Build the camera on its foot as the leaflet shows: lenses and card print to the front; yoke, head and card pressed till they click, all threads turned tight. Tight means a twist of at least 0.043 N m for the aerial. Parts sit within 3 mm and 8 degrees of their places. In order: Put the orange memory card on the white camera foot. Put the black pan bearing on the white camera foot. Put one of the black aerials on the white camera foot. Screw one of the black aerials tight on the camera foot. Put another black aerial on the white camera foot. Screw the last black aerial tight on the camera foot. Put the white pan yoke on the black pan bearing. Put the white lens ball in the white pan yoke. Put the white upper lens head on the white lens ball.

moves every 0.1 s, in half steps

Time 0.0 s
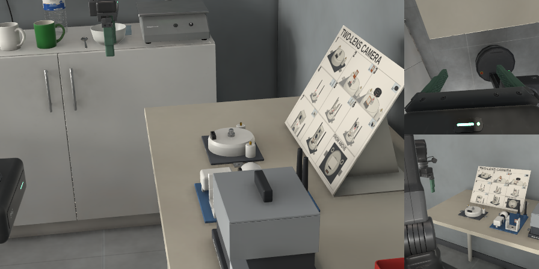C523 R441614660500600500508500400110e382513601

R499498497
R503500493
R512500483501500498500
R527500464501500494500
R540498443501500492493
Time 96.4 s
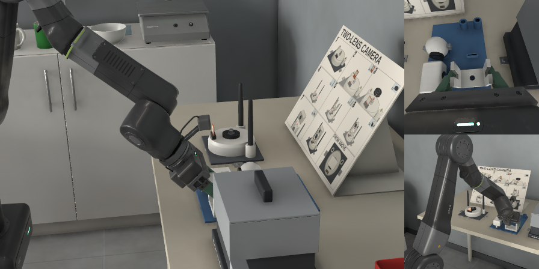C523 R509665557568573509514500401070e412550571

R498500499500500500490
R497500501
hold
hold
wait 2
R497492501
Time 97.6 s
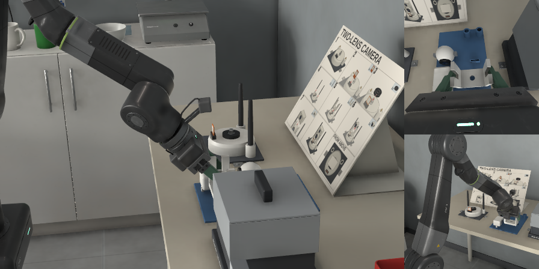C523 R509654559568573510514500401070e405547573

R504432565
R507450584
R510472603
R512488612
R511496619
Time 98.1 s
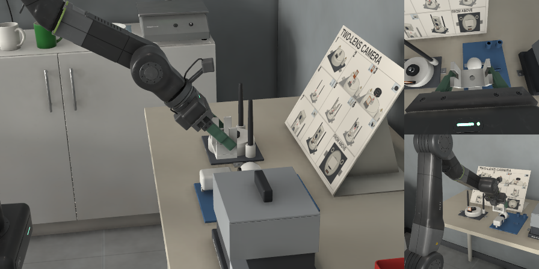C523 R512643583567573509514500401070e398544582

R511498620503502499500
R511500620
R511504619
R510512616
R510520611
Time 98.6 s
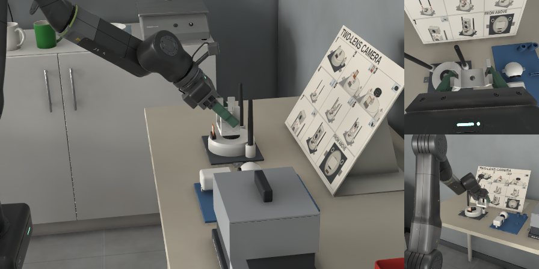C523 R515644615568573509513500401070e404547593

R511526599
R508526582
R504520556
R501512533
R501504513
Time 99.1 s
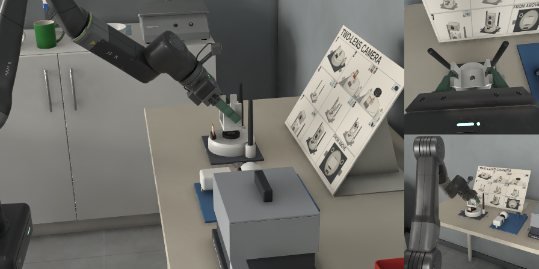C523 R517650634568573509513500401070e410552602

hold
hold
hold
hold
R499496497
R500496496
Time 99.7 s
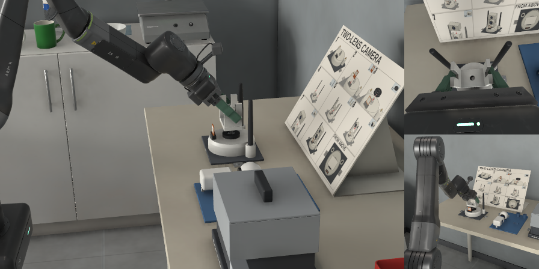C523 R517650635568573509513500401070e410552602

hold
hold
hold
R498502499
R498504499
R499506497
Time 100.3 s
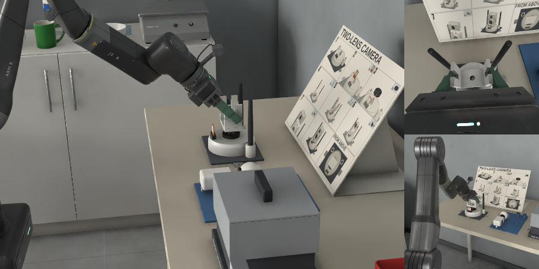C523 R517651635568573509513500401070e411553602

R497508497
R496510498
R498512499
R498510499
R498508499
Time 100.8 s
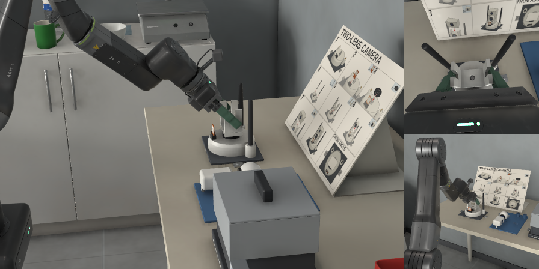C523 R517654634568573509513500401070e413554602

hold
hold
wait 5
R497500501
R497504501
R499510502
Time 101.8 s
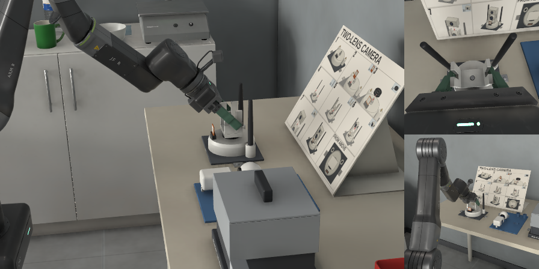C523 R517655634568573509513500401070e413554603

R502514501
R504518502
R505524502
hold
R505524502
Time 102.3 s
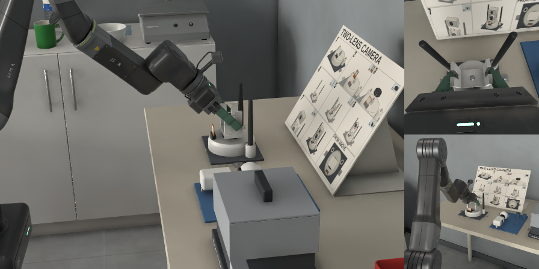C523 R517655634568572509513500401070e414554603

hold
hold
R504516502
R501510503
R499504502
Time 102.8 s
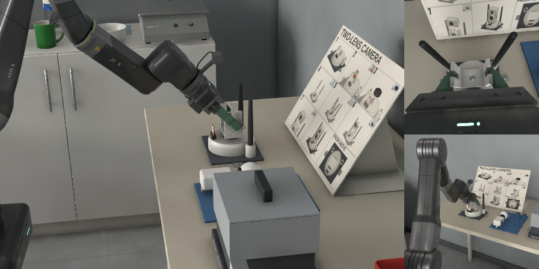C523 R517655634568572509513500401070e414554603

R497498501
R497496501
hold
hold
R497496503502500501515
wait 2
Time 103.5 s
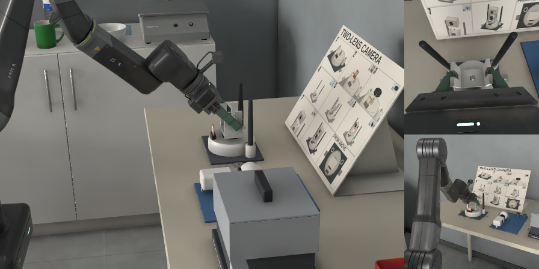C523 R517655634568573509513500401070e414554602

hold
hold
hold
hold
hold
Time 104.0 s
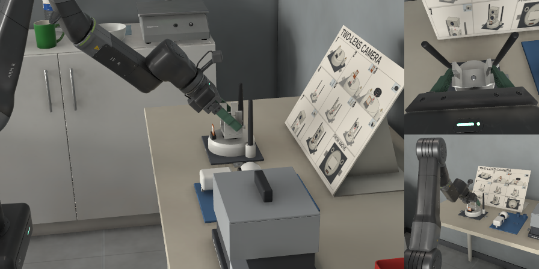C523 R517655635568573509513501401085e413554603

hold
hold
R493494497
R486486496
R478474495
R467462494499502502500
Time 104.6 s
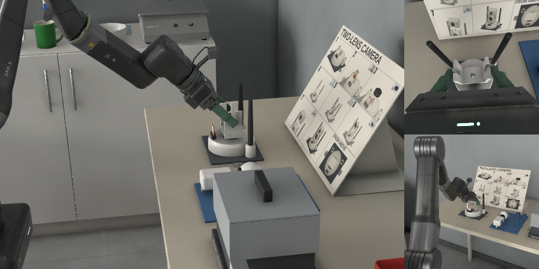C523 R514651634568573509513501401085e410552601

R458446492498500505500
R451430492498500510497
R451420487497500516500
R452418479497500523500
R459432460497500527500
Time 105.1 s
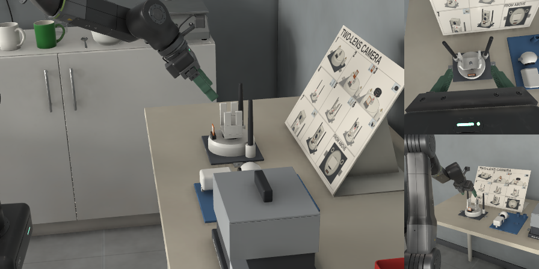C523 R502632630558581508513500401083e394545595

R468450438496500529500
R479472412496498529490
R488488392494498528485
R493500381494500528500
R495508382496500529497
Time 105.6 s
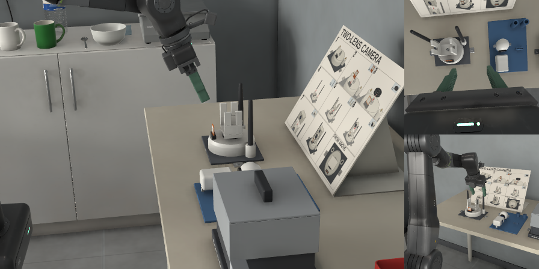C523 R498627608537593505514500401067e390543587

R500524391496500529500
R508544403494500528500
R516568420494500528500
R520584435494500528500
R521584448496500524500
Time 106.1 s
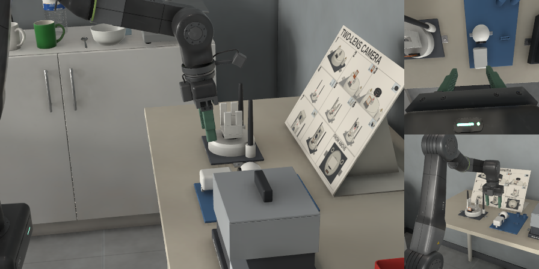C523 R501644583509600502515500401064e408548584

R518574460496500520500
R511552474496500514500
R505530485499500508500
R501512492
hold
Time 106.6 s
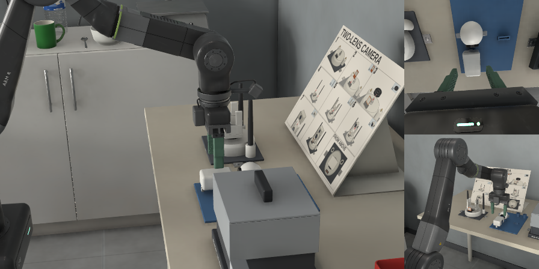C523 R503654578500600501515501401064e420554583

hold
hold
R500506500
R498518499
R498534499
R498544499500498500500
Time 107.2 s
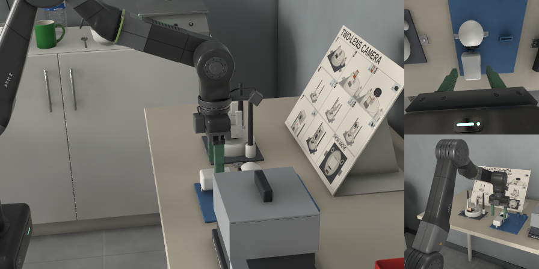C523 R504659578500600500515500401064e422555584

R498548499
R498542499
R497526501
R497512501
hold
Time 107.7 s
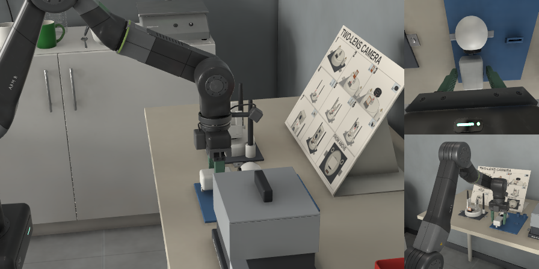C523 R504667578500600500516500401064e426558584

R500500500
hold
hold
R498498499500500500460
R498498499500500500460
R498498499500500500460
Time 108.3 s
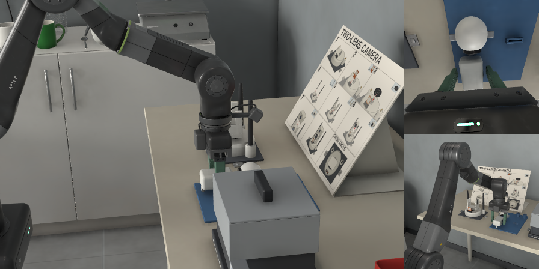C523 R504667578500600500516500401063e426558584

R498498499500500500460
R497498501500500500490
R497498501500500500490
R498498499500500500490
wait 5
R497496501
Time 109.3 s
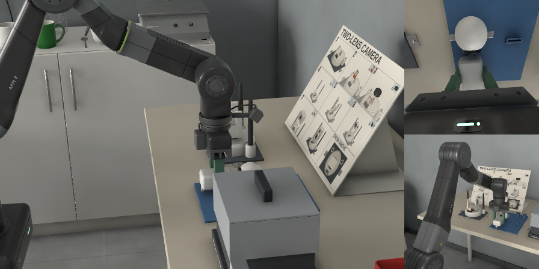C523 R504667578500600500516500401044e426558584

R497492501500506500500
R495488498500522500500
R493488497500540500500
R489490495500562500500
R486494496500578500500
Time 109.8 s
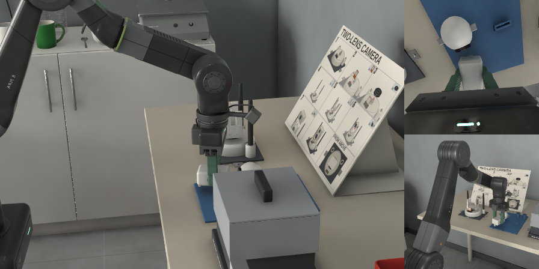C523 R502665577500600500479500402044e425557584

R489496495500586500500
R493498497500588500500
R493500497500588500500
R492500499500588500500
R495500498500586500500
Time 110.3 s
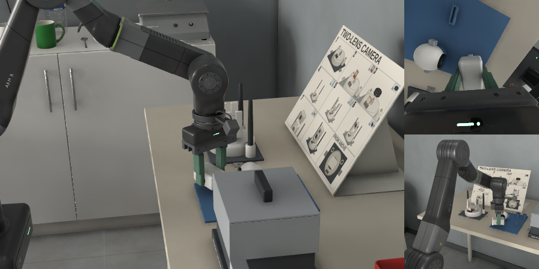C523 R500665576500600500414500449044e423556583

R496500498500580500500
R496500498500560500500
R496498500500536500500
R497500501500518500500
R498502499
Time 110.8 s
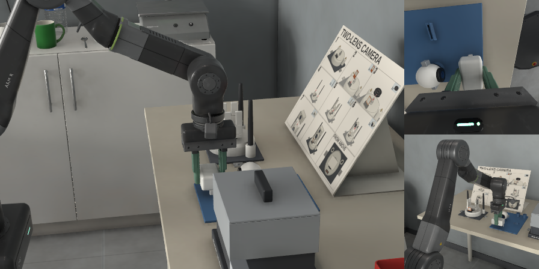C523 R500666576500600500401500486044e423556583

R498506499
R498506499
R497506501
hold
R500500500
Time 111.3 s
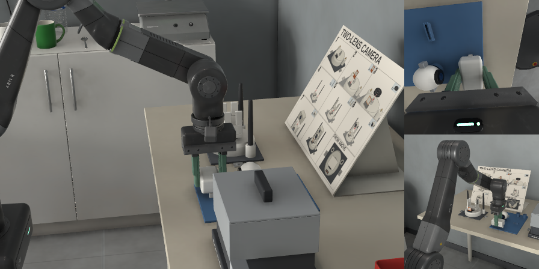C523 R500667576500600500401500486044e424556583

hold
hold
hold
R498498499498500499519
hold
hold
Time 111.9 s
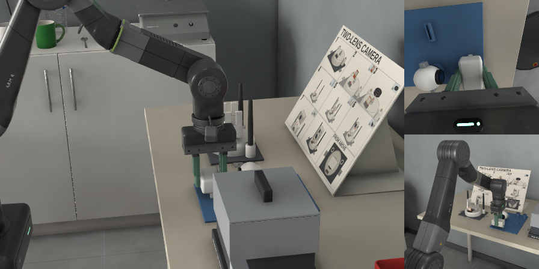C523 R500667576500600500401500486044e424556584

hold
hold
R497500501
hold
hold
R498498499
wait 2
R498492499
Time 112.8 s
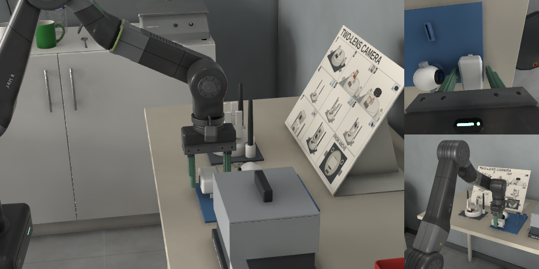C523 R500667576500600500401500486063e424556584

R498482499
R498464499
R500448500501500498503
R510436502
R526434505500500500506
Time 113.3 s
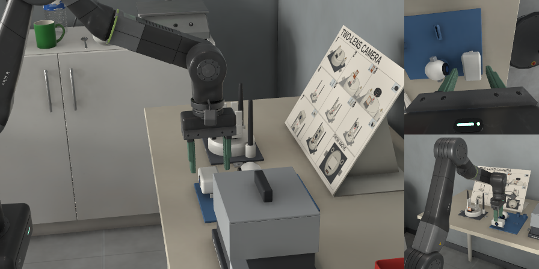C523 R500659576501600500401501486063e419554583

R549448508
R568468510502500501508
R574492511
R570508509500500500500
R551512507
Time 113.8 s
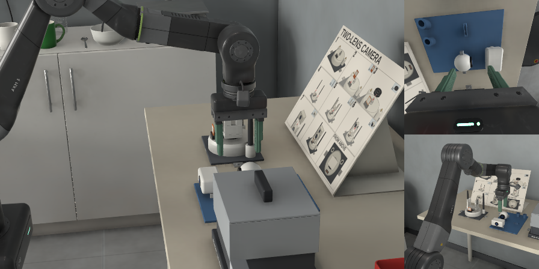C523 R518650579500600500401500486071e431561584

R529510504
R510504502
R502502501
hold
hold
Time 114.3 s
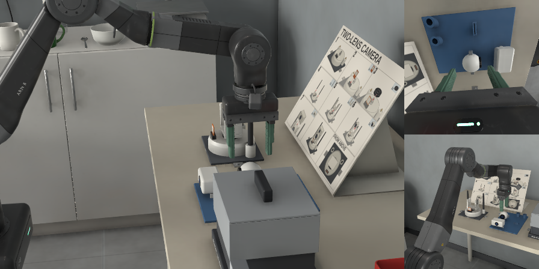C523 R522652579500600500401500486071e434564585

R498506499
R498516499
R498534499
R498546499
R498548499
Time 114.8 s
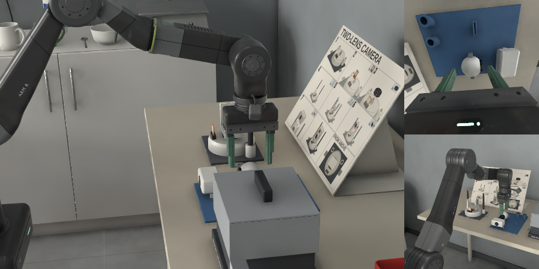C523 R522659579500600500401500486071e436566585

R498542499500502500500
R500526500
R498512499
R498504499
hold
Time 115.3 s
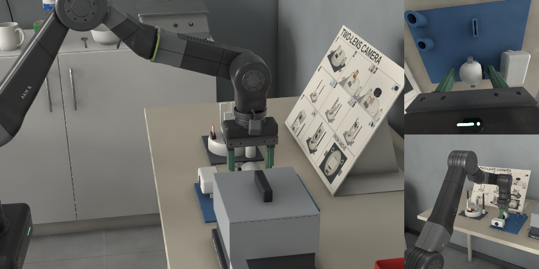C523 R522666579500600500401500487071e438568585

hold
R498498499500500500460
R498498499500500500460
R498498499500500500460
hold
R499498502500500500460
R499498502500500500490
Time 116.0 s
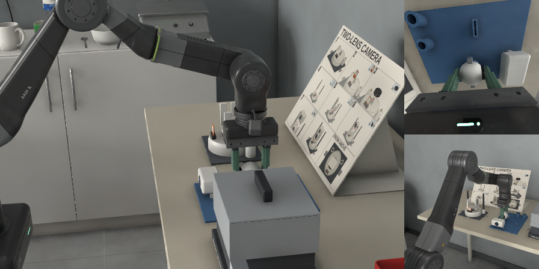C523 R522666579500600500401500487052e438568585

R500500500500500500490
R498500499500500500490
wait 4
R498494499
R497486501
R496470505
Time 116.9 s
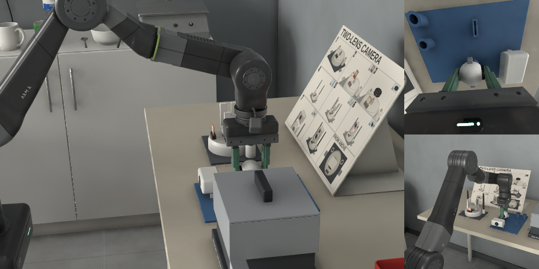C523 R522665579499600500401499487051e438568585

R495456511
R489444526
R482436542
R473430560
R468428573
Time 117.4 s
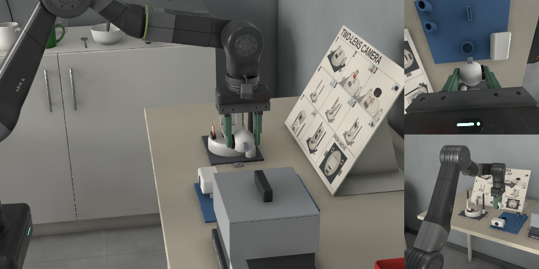C523 R519650588500600500401500487051e431562588

R466428581
R466430583
R468436584
R469442587
R474458589
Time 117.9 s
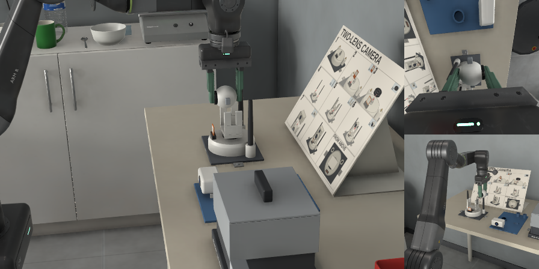C523 R509631613500600500401500487051e420556596

R482478590
R497510582
R511536570
R521550553
R526552535501500498500
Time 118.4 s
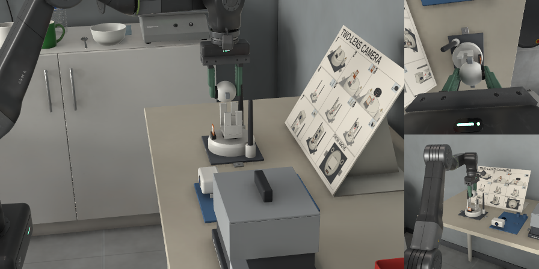C523 R511638632499600500401499487051e424561606

R521540518
R512524507
R504508502
R500502500
hold
hold
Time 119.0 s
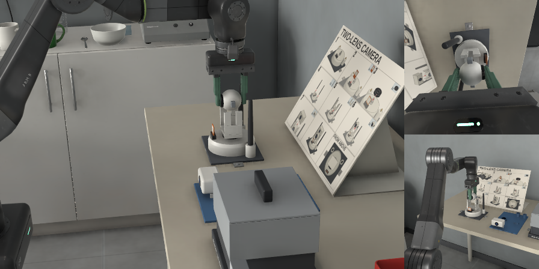C523 R514643634500600500401500487051e427564608

R499506497
R499514497
R499514497
R497508497
hold
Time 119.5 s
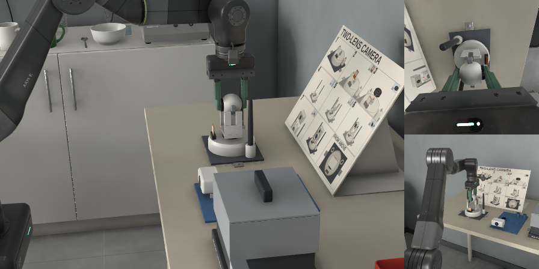C523 R514646634500600500401500487051e428565608

R496500498
R494500499
hold
R496498498
R499500497
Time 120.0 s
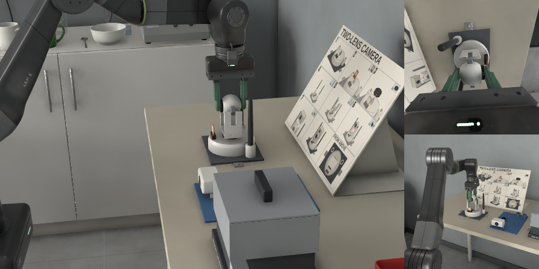C523 R514646634500600500401500488051e427564608

hold
hold
hold
R498502499
R498510499
R498520499
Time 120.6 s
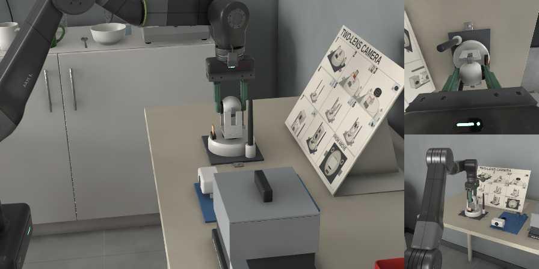C523 R514647634500600500401500487051e428565608

R498526499
R498526499
R498520499
R499512497
R499504497
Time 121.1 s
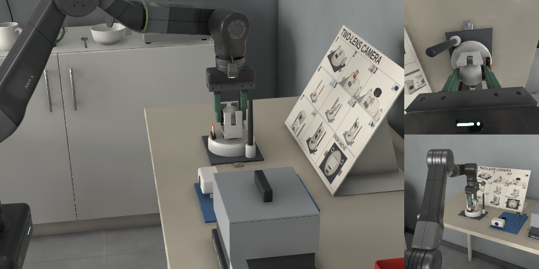C523 R514654634500600500401500487051e429566609

hold
R498498499
hold
hold
R499498497500500500515
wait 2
R498498499
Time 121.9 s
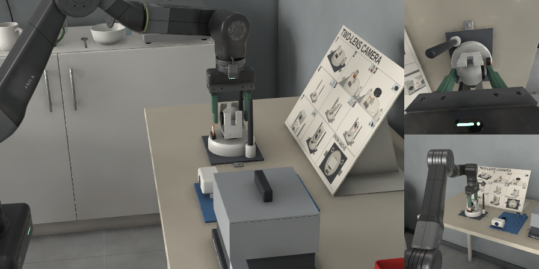C523 R514654634500600500401500487066e430567609

hold
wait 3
R496492498
R496482498
R497466497501496498500
R498454490502490496500
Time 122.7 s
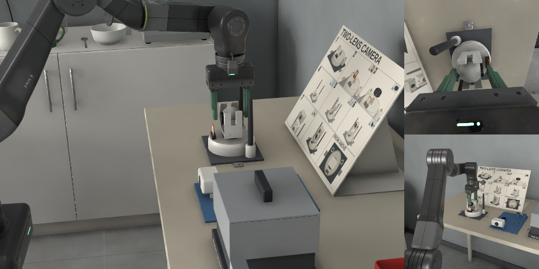C523 R514652634500600500401500487066e428565609

R495442476500478491500
R490438458499464487506
R482450436498448479500
R480468417494436473513
R475490404491430472500
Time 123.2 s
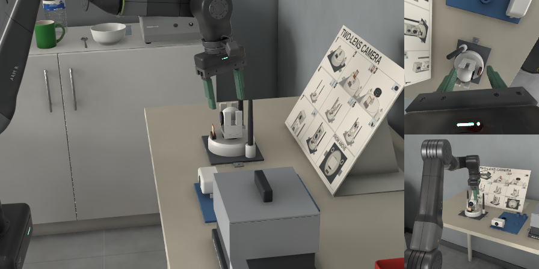C523 R511639623513599501411512455066e415554599

R473510397487428470519
R471528396482426470500
R472536398479428469500
R472540398474430469500
R474540401472432468500
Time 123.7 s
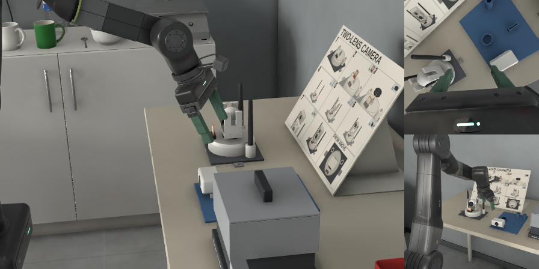C523 R504645593541591505471518406085e400545586

R475534413473440471500
R479528428476452476503
R485520450481466483500
R491512470487480490500
R495504487493492495500
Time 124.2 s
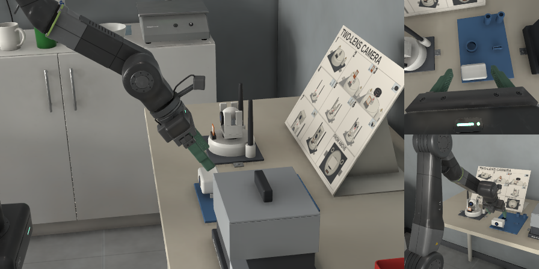C523 R499652576556583508512501401088e397544580

R498500495498498499500
hold
hold
R497500501
hold
hold
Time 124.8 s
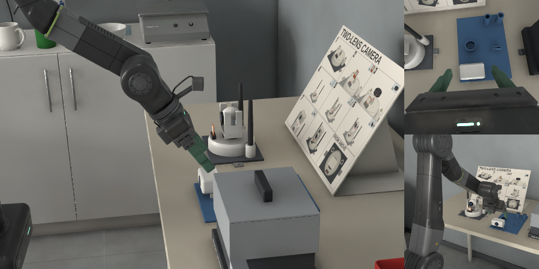C523 R499653576556583507513500401088e397544580

hold
R502506501
R508518501
R514534502
R516548503
R512550503
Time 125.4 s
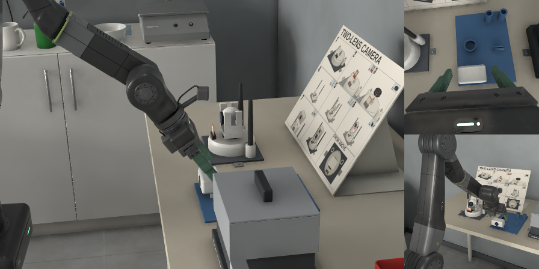C523 R502660576556583507513500401088e404546581

R506542501
R500528500
R498514499
hold
hold
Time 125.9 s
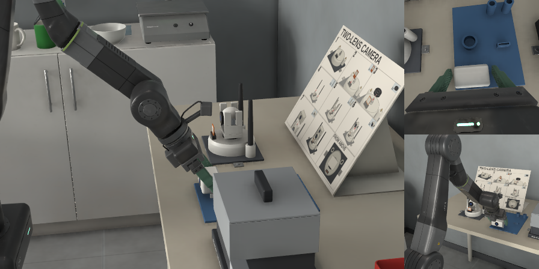C523 R503667576556583507513500401088e410549582

hold
R498500499500498500460
R498500499500498500460
R500498500500500500460
R499498502
R497498501501500498460
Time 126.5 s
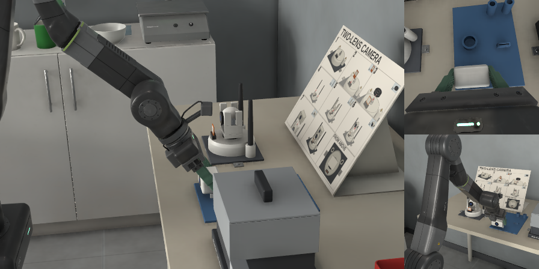C523 R503667576556583508514500401069e410549581

R497500501501500498490
R498500499500500500490
R498500499499500502490
hold
hold
